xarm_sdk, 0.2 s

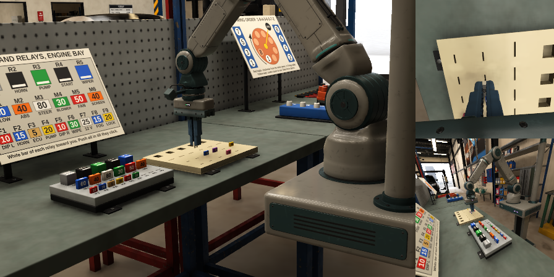R 550 -48 924, -1 0 -100, 100 -2 -1, 4. Base. Camera -342 1062 1247, 59 -78 -22, -80 -60 -4
arm.set_servo_cartesian([550.0, -47.8, 924.2, -179.6, 0.2, 88.9])
arm.set_gripper_position(34)
base.move(0.0, 0.0, 0.0)

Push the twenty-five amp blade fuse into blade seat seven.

arm.set_servo_cartesian([547.6, -13.0, 947.4, -179.5, 0.1, 89.1])
arm.set_gripper_position(19)
